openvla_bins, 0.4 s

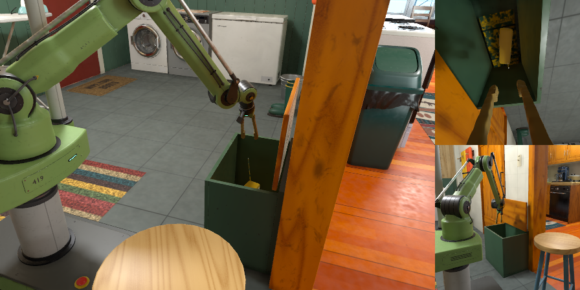R 152 -45 1417, 15 68 72, -96 -9 28, 44. Camera 1141, 3 -89 -46

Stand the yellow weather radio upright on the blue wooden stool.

125 182 169 100 110 116 118
